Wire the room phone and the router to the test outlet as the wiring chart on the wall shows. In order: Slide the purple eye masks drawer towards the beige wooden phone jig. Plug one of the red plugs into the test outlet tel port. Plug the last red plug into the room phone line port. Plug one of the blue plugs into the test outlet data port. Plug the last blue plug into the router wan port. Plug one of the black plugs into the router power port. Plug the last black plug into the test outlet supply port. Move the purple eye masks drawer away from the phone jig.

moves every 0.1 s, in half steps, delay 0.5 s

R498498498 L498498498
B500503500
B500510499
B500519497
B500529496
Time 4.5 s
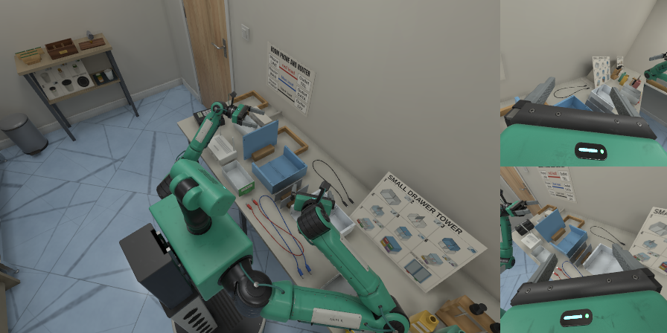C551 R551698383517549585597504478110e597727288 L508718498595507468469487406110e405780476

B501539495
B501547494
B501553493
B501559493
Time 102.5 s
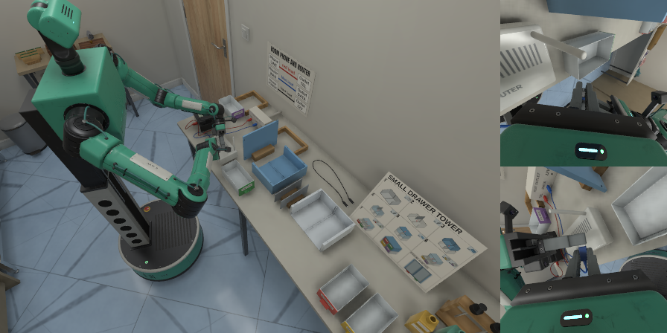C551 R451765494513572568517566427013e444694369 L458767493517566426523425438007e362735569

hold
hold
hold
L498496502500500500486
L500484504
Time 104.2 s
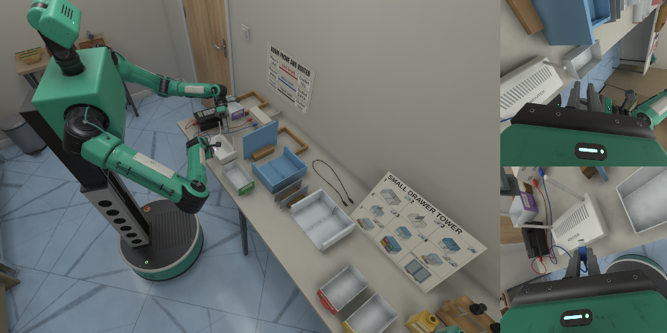C551 R440771496519580556534548419013e444698378 L464748510519571432490433427014e368725581

R491548511484494497500 L501568516507510490500
R500534506494496500500 L500546504504504494500
R502520502 L498528496
R500508500 L498512494
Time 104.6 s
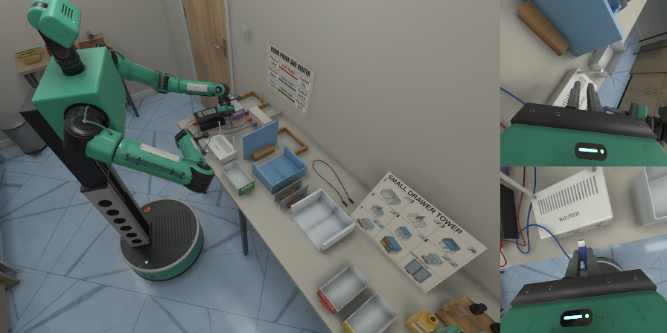C551 R428781501529590533553514416013e447701401 L467762528521576439456451425014e365723585

hold
L498498498
R500498498
hold
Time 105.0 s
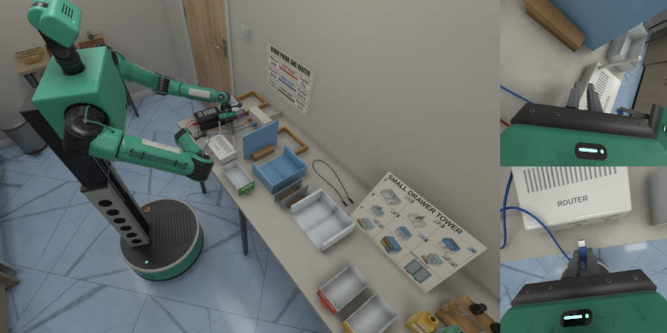C551 R426791505531593521558500418013e444705413 L467777533522577441446459427014e364725583

hold
hold
L498498498
hold
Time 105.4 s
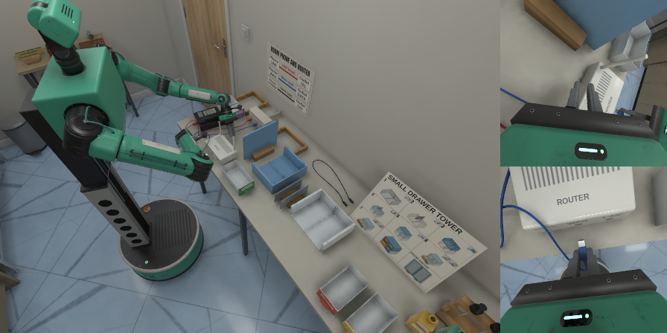C551 R426792505530593522558500418013e443705414 L467779532522578441446459426014e364725583

R500500496 L498498496
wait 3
L500508496
R500498500 L505520492
R508504507 L507532488500502500500
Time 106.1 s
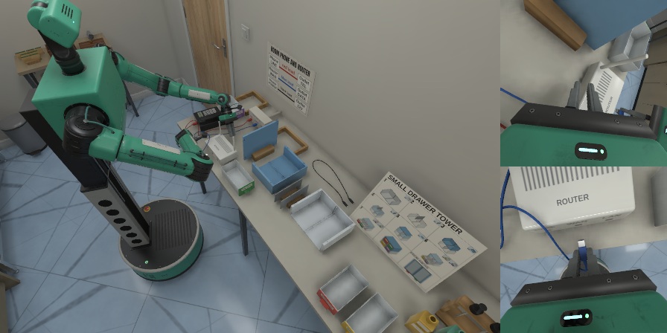C551 R426793505530593522558500418013e443705414 L467779532522578441446459426014e364726583

R517510513502502498500 L509540487
R521510517 L505534486502502500500
R523504518 L499524488502502500500
R521500515 L495512490
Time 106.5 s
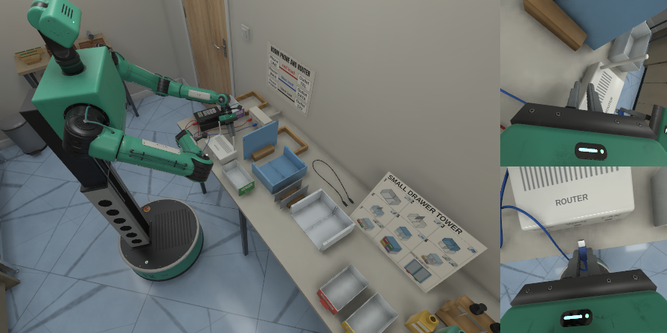C551 R426793505530593522558500418013e443705413 L467780532522578441446459426014e365726582

R517498511e503492512 L491504489
R517496511e505490512 L492500493
R519496511e503492512
R521496513 L494500494
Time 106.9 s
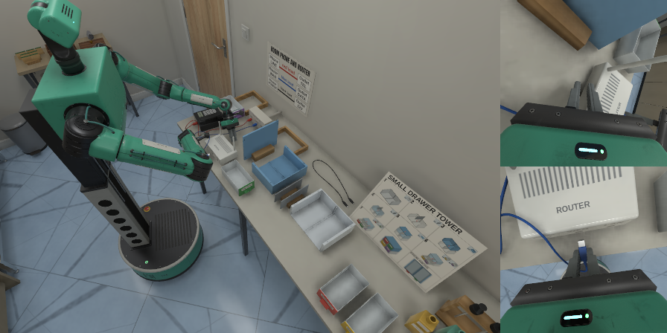C551 R430795507531592522557500418013e443706415 L469788530521578441445459427014e367728578

R525496514
R525496514
R527496514
R525496512
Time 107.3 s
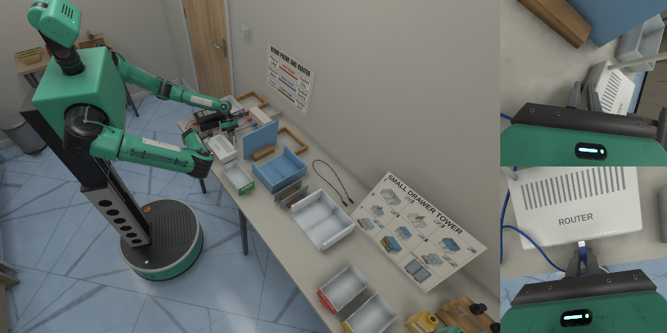C551 R434795511530593522557500418013e443705418 L469790528521578441445460427013e367728577

R524496508
hold
hold
hold
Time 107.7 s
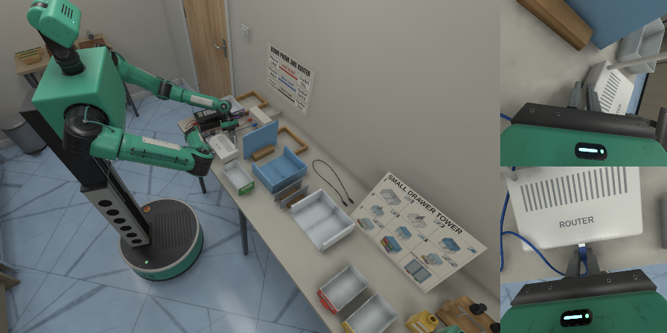C551 R436795513529593521557500418013e443704420 L470789529523578442445461426011e367728577

R522498507507502490500
R521498511509502487500
R521498513509500487500
R521498513
R521498511500500496500
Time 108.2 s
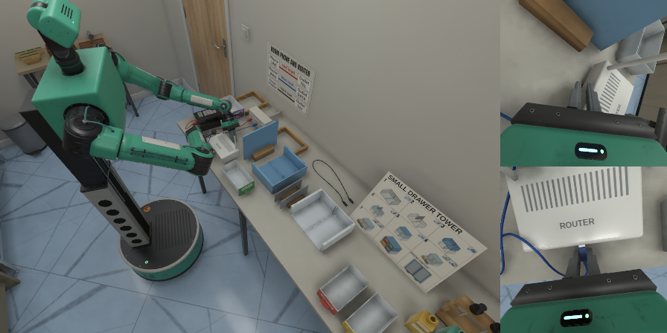C551 R437795513529594521558501418013e443704420 L470789529523578442445461426011e367728577

R519496509496500504500
R519496509495500508500
R518496507496502506500
R516498505500500498500
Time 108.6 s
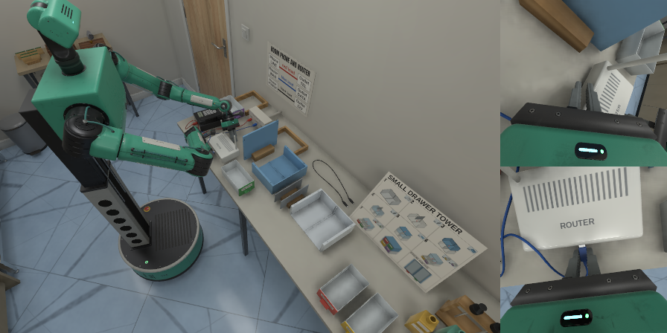C551 R437795514532592523557500418014e443705420 L470789529523578442445461426010e367728577

R516498505507500490500
R516498505507500488500
R516498505507500490500 L483506487498504504500
L483508487
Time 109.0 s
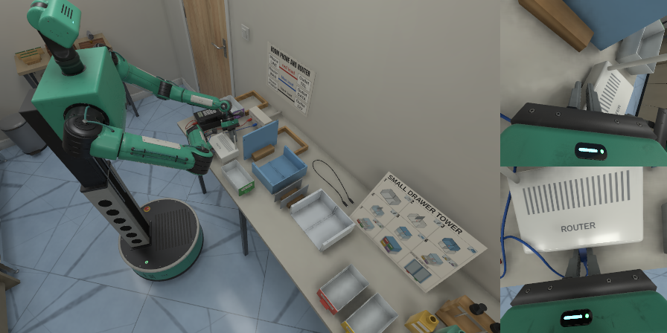C551 R438795515527594520557500418013e443704422 L470789529523578442445461426011e367728577

R516498505
hold
hold
hold
